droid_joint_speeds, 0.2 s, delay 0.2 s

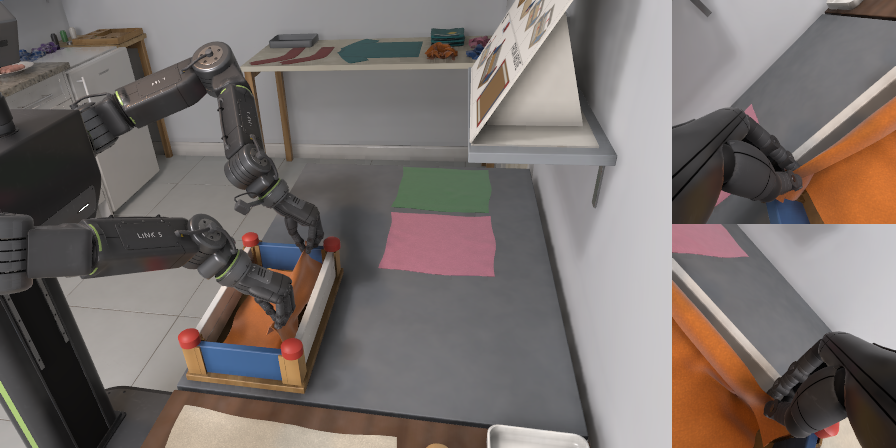R joints 109 30 -124 105 53 -49 86, 576 -82 101, 8 1 -100, 98 17 8, 0, tips 14 29 103, 18 40 105, 3 37 105, -10 38 102, -23 40 92. L joints 112 32 -125 106 58 -55 90, 572 111 114, 4 0 -100, -100 -1 -4, 0, tips 13 -33 105, 18 -43 106, 3 -44 105, -10 -39 102, -23 -40 92. Torso joints 644. Base. Camera 863 -743 713, -22 82 -52, 97 21 -7

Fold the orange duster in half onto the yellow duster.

[-0.11, 0.07, -0.03, 0.29, -0.49, -0.23, 0.39, 1.00, 0.000, 0.000, 0.000, 0.000, 0.000, 0.000, 0.000, 0.000, 0.000, 0.000, 0.000, 0.000, 0.000, 0.000, 0.000, -0.06, 0.03, -0.05, 0.24, -0.24, -0.10, 0.28, 1.00, 0.000, 0.000, 0.000, 0.000, 0.000, 0.000, 0.000, 0.000, 0.000, 0.000, 0.000, 0.000, 0.000, 0.000, 0.000, 0.002, 0.000, 0.000, 0.00]
